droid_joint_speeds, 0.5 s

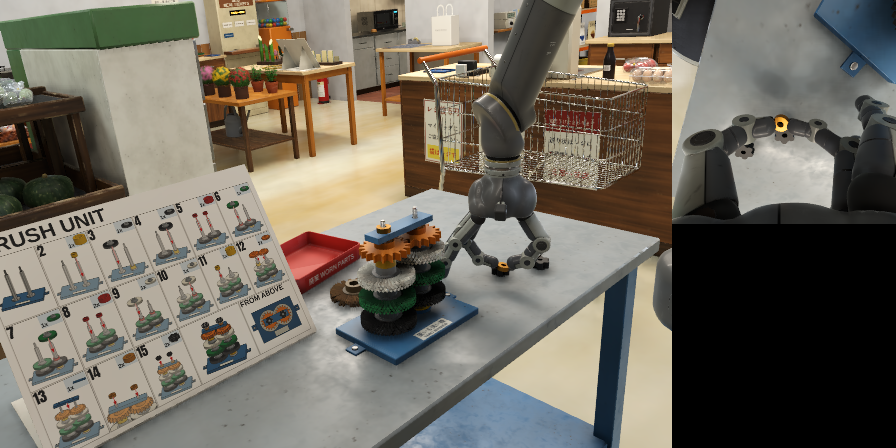R joints -26 28 -19 123 9 36 -57, 495 71 833, 0 0 -100, 75 66 0, 13, tips 0 -23 158, 30 100 174, 0 14 160, -30 108 170. Torso joints 719. Base. Camera -225 771 1306, 83 -43 -35, -49 -87 -9

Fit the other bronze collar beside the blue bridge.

[-0.02, -0.04, -0.02, 0.00, -0.03, 0.04, 0.01, 1.00, 0.000, 0.000, 0.000, 0.000, 0.000, 0.000, 0.000, 0.000, 0.000, 0.000, 0.000, 0.000, 0.000, 0.000, 0.000, 0.000]
